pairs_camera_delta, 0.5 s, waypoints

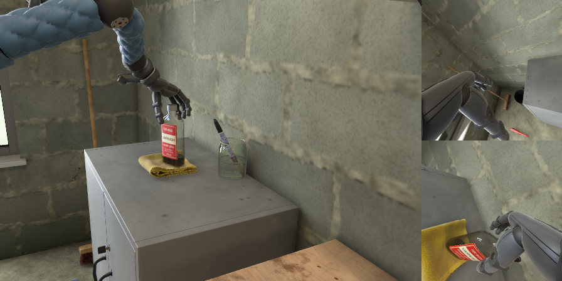R -130 -77 1180, 25 97 7, 61 -22 76, 77, tips 17 0 124, 28 93 125, 6 93 125, -17 94 121. L -552 -366 1171, -3 96 28, -30 26 -92, 96, tips 17 13 122, 29 -106 123, 6 -107 125, -18 -107 121. Camera 448, 2 -96 -29

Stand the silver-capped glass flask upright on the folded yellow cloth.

R: position x=-30 y=-94 z=-16 grip=+3 thumb thumb_x=+0 thumb_y=-1 thumb_z=+0 index index_x=+0 index_y=+1 index_z=+0 middle middle_x=+0 middle_y=+1 middle_z=+0 ring ring_x=+0 ring_y=+1 ring_z=+0 | L: position x=+0 y=+0 z=+0 rotation rx=+0.0 ry=+0.0 rz=-0.1
